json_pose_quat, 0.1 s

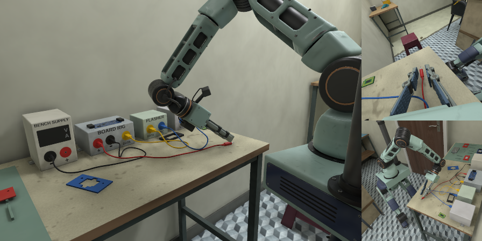R 399 60 43, 0 -79 -61, -100 0 0, 24. Camera -280 525 340, 88 -39 -28, -42 -91 -4
{"arm": {"position": [0.399, 0.060, 0.043], "rotation": [0.313, 0.635, -0.633, 0.313], "gripper": 0.024}}

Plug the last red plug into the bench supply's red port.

{"arm": {"position": [0.400, 0.059, 0.042], "gripper": 0.020}}
